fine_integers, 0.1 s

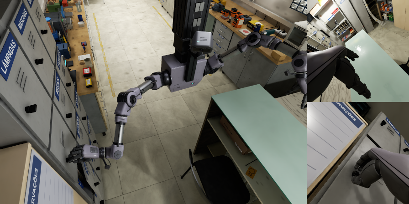R 410 -865 1302, -13 -94 -32, -2 -32 95, 24, tips 15 28 124, 22 65 125, 5 67 125, -12 65 122, -32 66 109. L 592 425 1460, 0 0 -100, -100 0 0, 96, tips 15 12 123, 26 -105 124, 5 -106 125, -16 -106 122, -40 -102 103. Base. Camera 982 -620 2248, -63 24 -74, 36 93 0
41047,-86477,130165,18960,-1030,-1120,2351,1537,2757,12420,2209,6506,12486,500,6710,12497,-1234,6466,12184,-3198,6571,10935,59249,42481,146043,-22213,22211,-8,9600,1500,1196,12309,2592,-10542,12444,500,-10618,12530,-1612,-10637,12167,-3972,-10202,10318,0,0,0

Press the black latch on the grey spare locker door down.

41008,-86777,129989,18962,-1023,-1113,2029,1534,2959,12415,2225,6352,12466,500,6436,12496,-1207,6223,12182,-3153,6332,10934,59257,42476,146047,-22212,22210,-4,9600,1500,1195,12310,2592,-10540,12445,500,-10616,12531,-1612,-10637,12167,-3972,-10201,10319,-21,8,0
